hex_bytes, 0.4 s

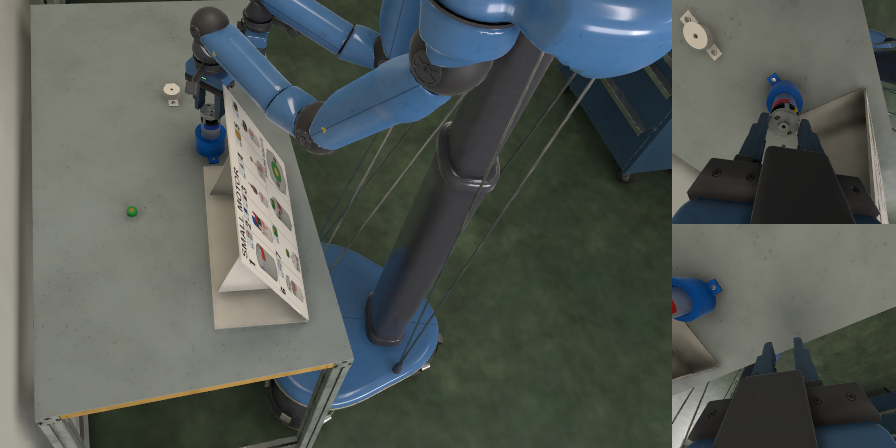R -25 1073 1201, -1 100 0, 0 0 100, 28. L -112 1063 1036, 1 100 0, 88 -1 -47, 43. Base. Camera 1198, 13 81 57, 99 -16 0

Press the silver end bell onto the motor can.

800800800800800800B368037FD82D800800800A5D800800800
